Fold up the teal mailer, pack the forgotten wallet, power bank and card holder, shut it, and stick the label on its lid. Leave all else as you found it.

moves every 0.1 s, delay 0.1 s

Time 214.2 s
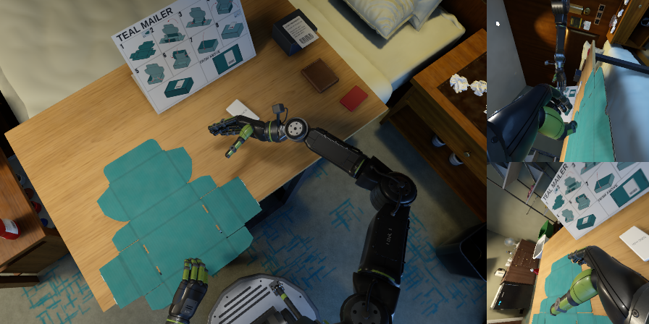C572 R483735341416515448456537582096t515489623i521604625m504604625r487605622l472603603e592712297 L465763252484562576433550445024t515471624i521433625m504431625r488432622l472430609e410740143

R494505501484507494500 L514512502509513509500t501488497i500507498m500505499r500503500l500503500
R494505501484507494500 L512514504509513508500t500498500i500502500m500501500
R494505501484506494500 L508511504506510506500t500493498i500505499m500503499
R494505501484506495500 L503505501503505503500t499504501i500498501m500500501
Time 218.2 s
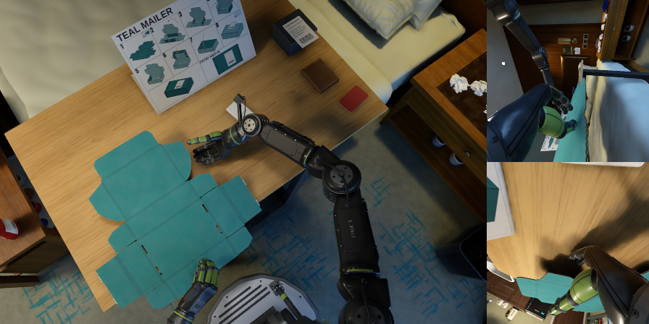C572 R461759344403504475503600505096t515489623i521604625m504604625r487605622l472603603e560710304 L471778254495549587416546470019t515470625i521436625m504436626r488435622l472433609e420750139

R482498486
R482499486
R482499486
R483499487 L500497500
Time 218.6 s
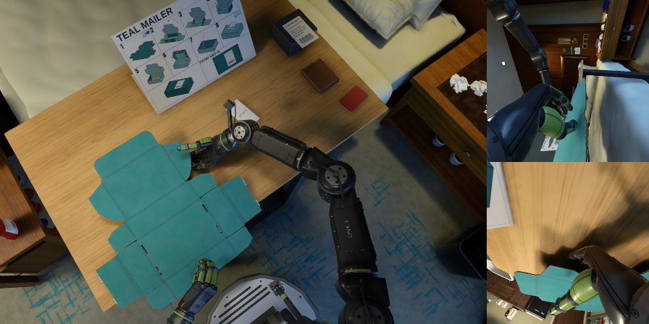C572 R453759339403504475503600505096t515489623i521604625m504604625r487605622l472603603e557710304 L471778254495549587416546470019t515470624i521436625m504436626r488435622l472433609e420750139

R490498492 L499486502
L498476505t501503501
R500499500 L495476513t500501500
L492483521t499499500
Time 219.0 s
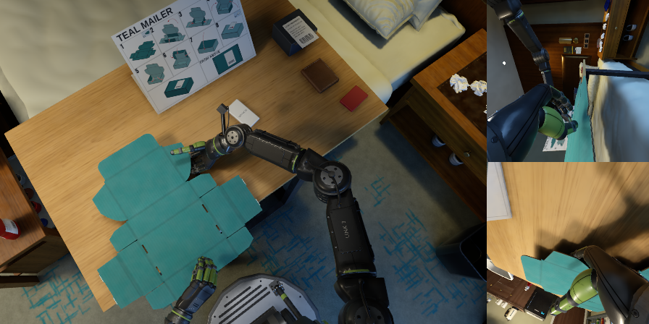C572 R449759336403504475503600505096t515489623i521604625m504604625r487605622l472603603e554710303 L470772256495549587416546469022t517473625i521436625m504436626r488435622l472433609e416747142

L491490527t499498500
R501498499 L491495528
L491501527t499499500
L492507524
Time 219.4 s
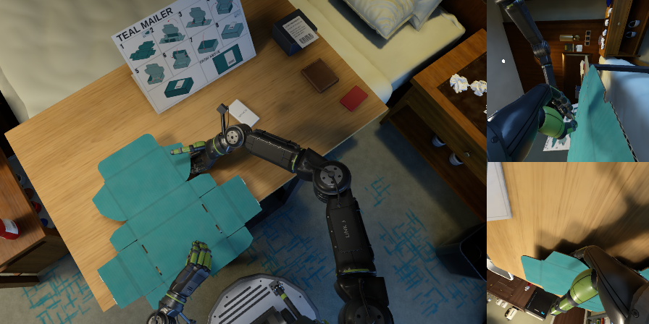C572 R449759336403504475503600505096t515489623i521604625m504604625r487605622l472603603e554710303 L466769267495549587416546469020t516471625i521436625m504436626r488435622l472433609e410743153

L495513515
L498516505
L500516500
L500514499
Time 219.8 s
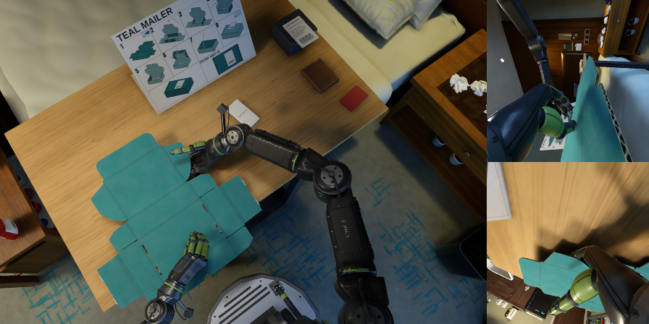C572 R449759336403504475503600505096t515489623i521604625m504604625r487605622l472603603e555710303 L464774273495549587416546470018t512469624i521436625m504436626r488435622l472433609e412747158

L500511500t505503501
Lt508505502
Lt511507502
Lt513508503
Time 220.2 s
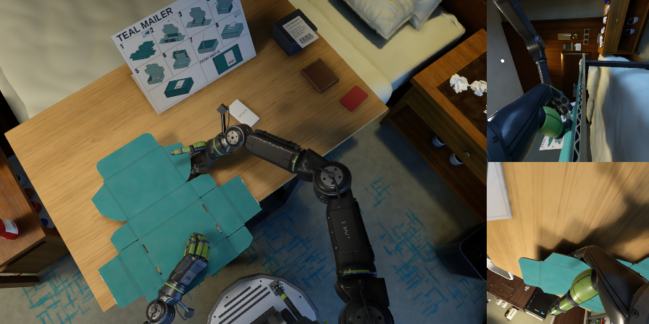C572 R449759336403504475503600506096t515489623i521604625m504604625r487605622l472604603e554710303 L464776273495548588416546470014t507465622i521436625m504436626r488435622l472433609e415749157

R501498499501500501500 Lt514509503
R502494494506499504500 Lt516510503
R503489489512497507500l500499501 Lt517511503
R504486486515496510500 Lt518511503
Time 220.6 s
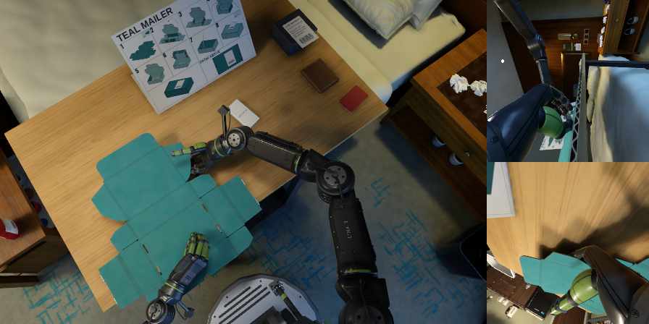C572 R450757335403502474499599512096t515489623i521604625m504604625r487605622l472604602e556710303 L464776273495548588416545470015t509466623i521436625m504436626r488435622l472433609e415749158

R505487486516496510500l500498501 Lt518512503
R506487486516496510500 Lt519512502
R507488485515495510500 Lt520512502
R508488485515494510500i499499500 Lt521513502
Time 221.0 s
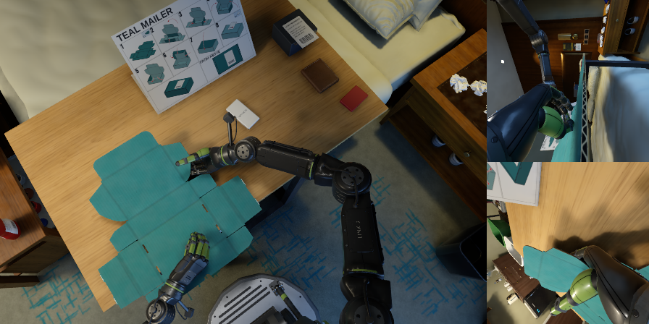C572 R452752329406495468483592534096t515489623i521605625m504604625r488605622l473602604e567712303 L464776273494547588416545470016t510467623i521436625m504436626r488435622l472433609e414749158

R509489484515494510500 Lt522513502
R510491484515494510500l498502499 L500509499t523514502
R511492483515494510500 Lt524514502
R510493483516494508500m500499501l498503498 Lt524514502
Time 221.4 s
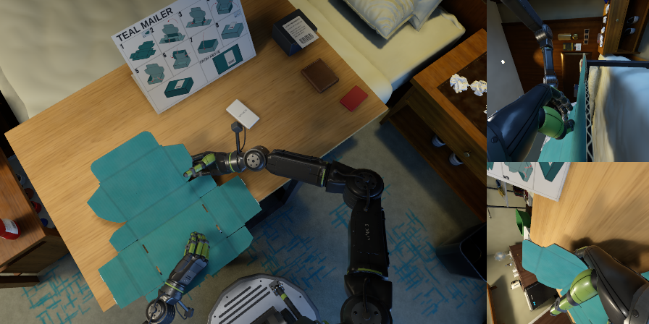C572 R456748323410490458466578552096t515489623i521605624m504606625r488605621l472601604e575717301 L464775273494547588416545470017t512468623i521436625m504436626r488435622l472433609e414749158

R510493483517495505500i500498501m500498501 Lt524515502
R510493483517495504500l499503498
R510494483518495504500l500502499
R511497483518494504500m500498500
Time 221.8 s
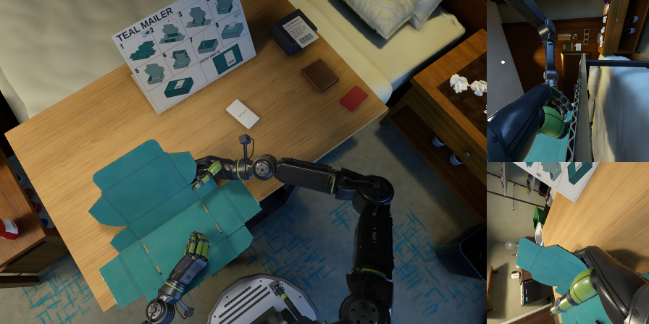C572 R461745315414494449456560567096t515489623i520605625m504605625r487605621l472601604e583721298 L464775273494547588416545471018t514469624i521436625m504436626r488435622l472433609e414749158

R511498484518494504500i501498501 Lt522515501
R511499485517494504500 Lt521515501
R511500485517493505500e511514489
R511502486516492505500
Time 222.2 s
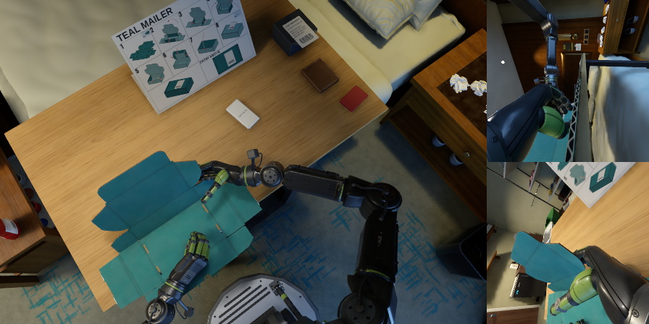C572 R466745309419504442447537576096t515489623i521604625m504604625r487605622l472603603e589726294 L464775273494547588416545471019t514469624i521436625m504436626r488435622l472433609e414749158

R511503486516492506500 Lt520515501
R511505487516493506500
R511506488516492506500
R509507489517492505500 Lt519516502
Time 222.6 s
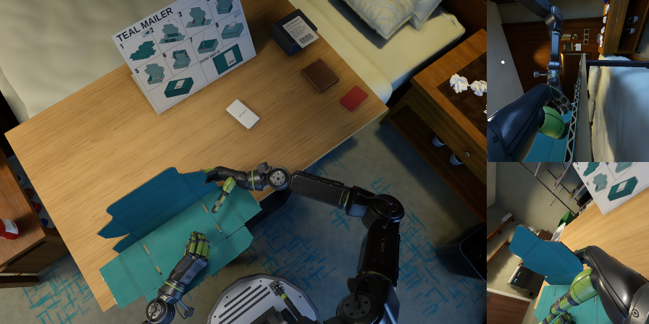C572 R472747303425513435436514576096t515489623i522604625m504604625r487605622l472603603e592733288 L464775273494547588416545471019t514470624i521436625m504436626r488435622l472433609e414749158

R507508490517493505500
R505509492517495503500
R503510493518496501500m499500500 Lt518516502
R501510494519496500500i499497501m500501500
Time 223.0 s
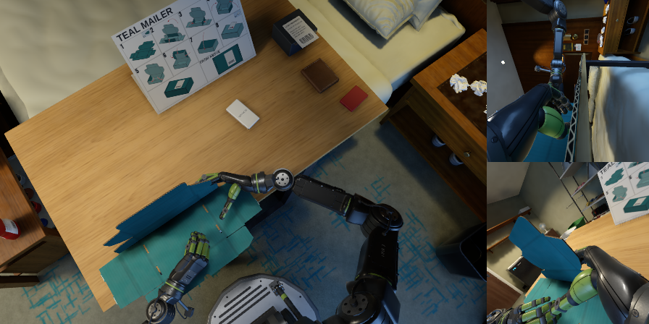C572 R475751299430526433429490570096t515489623i522605625m504604625r487605622l472603603e593740283 L464775273495547588416545471019t513470624i521436625m504436626r488435622l472433609e414749158

R501510495519496500500
R501510496518495500500e500500500
R501510497518494499500e499499501 Lt518516502
R501510498518494499500e498500501 Lt517516502
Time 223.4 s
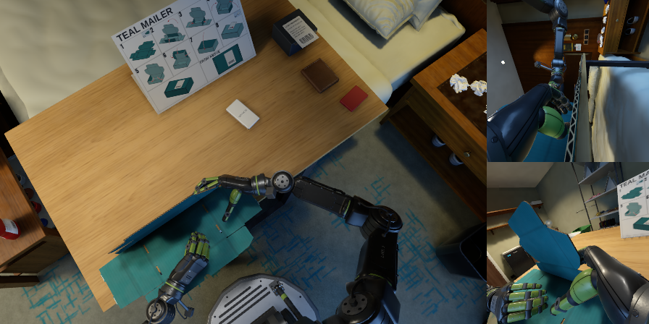C572 R476756298434544439425472560096t515489623i521604625m504604625r487605622l472603603e593741282 L464775273495547588416545471019t513470624i521436625m504436626r488435622l472433609e414749158

R501509498517493499500e497501501
R500508499517492498500
R500508500518492498500
R500508500517492498500 Lt517515502
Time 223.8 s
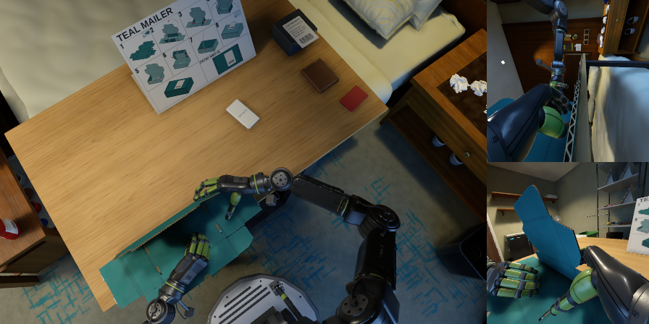C572 R477760298441560446419459542096t515489623i521604625m504604625r487605622l472603603e592741282 L464775273495547588416545471019t512470624i521436625m504436626r488435622l472433609e414749158

R499507501517491498500
R499506502516490497500
R499506502516489497500
R499505502516489497500
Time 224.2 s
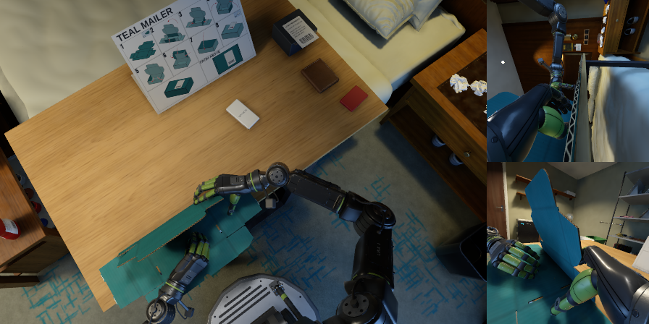C572 R477764299450574455413454520096t515489623i520604625m504604625r487605622l472603603e589741284 L464775273495547588416545471019t512470624i521436625m504436626r488435622l472433609e414749158

R500505502515489497500 Lt516515502
R500504502515489496500
R500503502515488496500i501497501
R499502502514487496500
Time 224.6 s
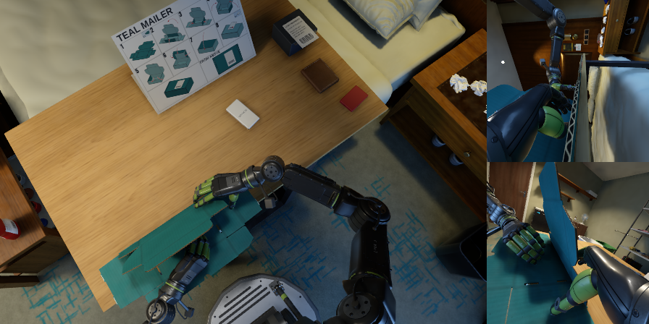C572 R478766300461586467410456495096t515489623i520604625m504604625r487605622l472603603e585739287 L464775273495547588416545471019t512470624i521436625m504436626r488435622l472433609e414749158

R498503503513487495500
R497502503513487494500i501497501
R496502503513487494500 Lt516515501
R496501503512486493500
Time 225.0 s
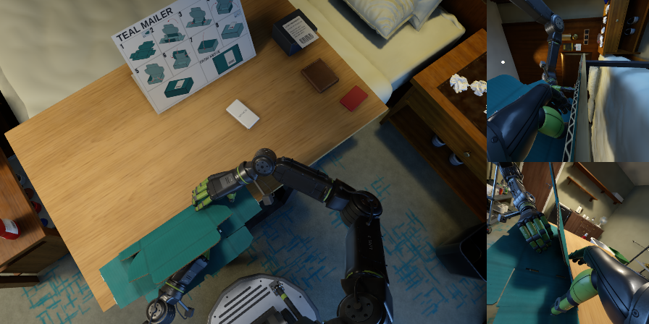C572 R478768302472593478411466470096t515489623i521604625m504604625r487605622l472603603e579736291 L464775273495547588416545471019t512470624i521436625m504436626r488435622l472433609e414749158

R495501503511486493500i501497501
R495501503511486493500
R495501502510487493500
R497501501506492495500
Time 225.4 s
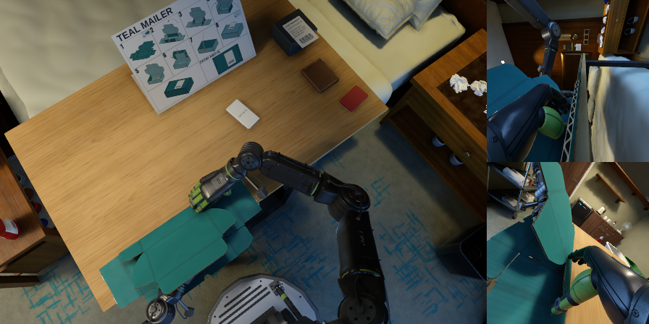C572 R476768304485598489417481447096t515489623i521604625m504604625r487605622l472603603e570733295 L464775273495547588416545471019t512470623i521436625m504436626r488435622l472433609e414749158

Ri502497501
R500502499 Lt517515503
hold
hold
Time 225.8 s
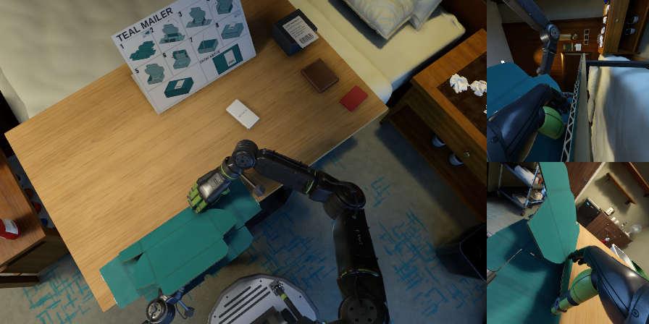C572 R476768305488599491419485443096t515489623i521605625m504604625r487605622l472603603e567731296 L464775273495547588416545471019t512470623i521436625m504436626r488435622l472433609e415749158

R496497504
R492491511
R488489515
R487491516
